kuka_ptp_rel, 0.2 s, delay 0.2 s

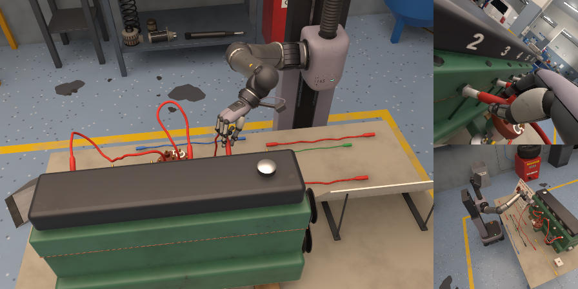R joints 133 51 65 67 -123 -83 76, 598 -441 336, 33 -22 -92, 38 -86 34, 0, tips 18 31 105, 15 54 108, 5 28 63, -8 29 85. Torso joints 582. Base. Camera 1337 -509 1102, -69 3 -72, 9 100 -4

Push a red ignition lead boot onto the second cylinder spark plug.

PTP_REL {A1 -1.00, A2 -0.92, A3 -0.14, A4 -1.55, A5 0.24, A6 0.95, A7 0.07}
GRIP(0.5)
SET_thumb({thumb_x 2.0, thumb_y 4.3, thumb_z -0.5})
SET_ring({ring_x 0.0, ring_y 0.0, ring_z -0.9})
